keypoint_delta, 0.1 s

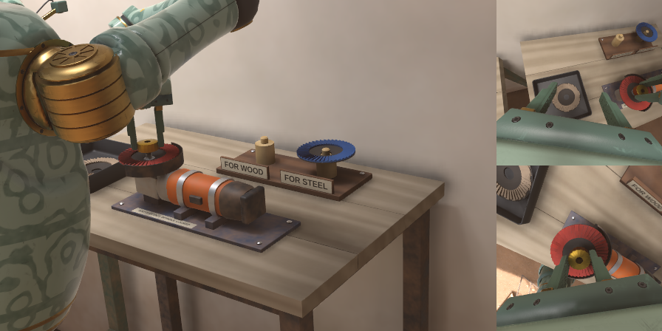R -228 515 1422, 0 100 0, 99 0 11, 39. L -368 436 1574, 55 79 27, 44 0 -90, 80. Base. Camera 645, -3 38 93, 100 7 0

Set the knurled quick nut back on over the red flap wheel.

R499508500511499502491499497 L500500500 B500500500
